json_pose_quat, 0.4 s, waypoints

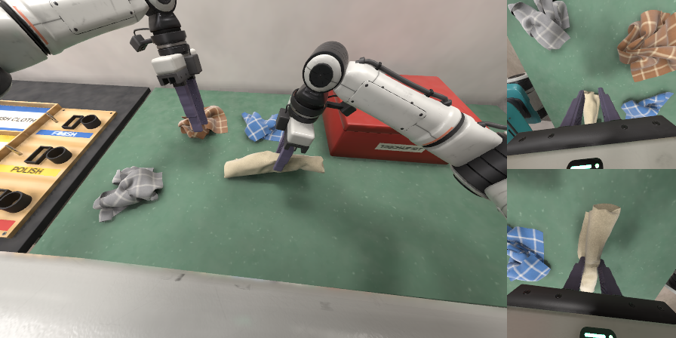R 458 -33 873, 1 18 -98, -100 2 0, 32. L 514 194 940, -25 -17 -95, 97 -2 -25, 34. Base. Head 6 54. Camera 142 7 1267, 58 6 -81, 10 -99 0
{"right": {"position": [0.458, -0.033, 0.873], "rotation": [0.065, -0.698, 0.711, 0.062], "gripper": 0.032}, "left": {"position": [0.514, 0.194, 0.940], "rotation": [0.028, -0.698, -0.701, 0.148], "gripper": 0.034}, "base": [0.000, 0.000, 0.000], "head": [0.101, 0.949]}

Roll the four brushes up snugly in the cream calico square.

{"right": {"position": [0.422, -0.032, 0.845], "rotation": [0.064, -0.698, 0.710, 0.064], "gripper": 0.030}, "left": {"position": [0.514, 0.193, 0.941]}}
